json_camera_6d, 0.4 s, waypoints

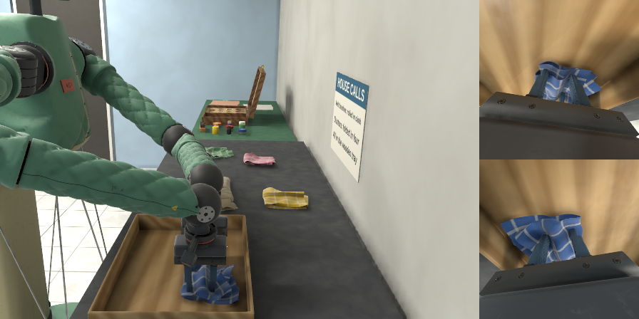R -88 284 971, -3 92 40, -100 -2 -4, 42. L -87 259 1044, -2 100 -9, 100 2 4, 41. Base. Camera 1431, 2 -96 -29
{"right": {"position": [-0.088, 0.284, 0.971], "rotation": [0.025, 0.396, -0.918, -0.999, -0.021, -0.036], "gripper": 0.042}, "left": {"position": [-0.087, 0.259, 1.044], "rotation": [-0.042, 0.087, 0.995, 0.999, 0.025, 0.040], "gripper": 0.041}, "base": [0.000, 0.000, 0.000]}

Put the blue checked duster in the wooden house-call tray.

{"right": {"position": [-0.095, 0.285, 0.971], "rotation": [0.025, 0.396, -0.918, -0.999, -0.023, -0.036], "gripper": 0.055}, "left": {"position": [-0.095, 0.259, 1.044], "rotation": [-0.040, 0.092, 0.995, 0.999, 0.019, 0.039], "gripper": 0.055}, "base": [0.000, 0.000, 0.000]}
